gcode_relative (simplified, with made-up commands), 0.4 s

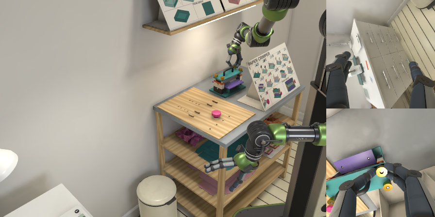R 67 -795 137, -3 0 -100, -94 -33 3, 16, tips 0 -17 145, 12 16 146, -12 17 147. L 416 191 139, 76 -7 -65, -64 6 -76, 126, tips 0 75 145, 12 -74 147, -12 -74 147. Base. Camera 677 1037 996, -6 -85 -52, -99 11 -6

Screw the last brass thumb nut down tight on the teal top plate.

T1 G91 G1 X-0.4 Y-1.6 Z-0.4 A-0.7 B0.3 C-39.0 S0.2
T1 M100 (thumb) 0.0 4.0 -2.0
T1 M100 (index) 0.0 -3.0 -1.0
T1 M100 (middle) 0.0 -3.0 -1.0
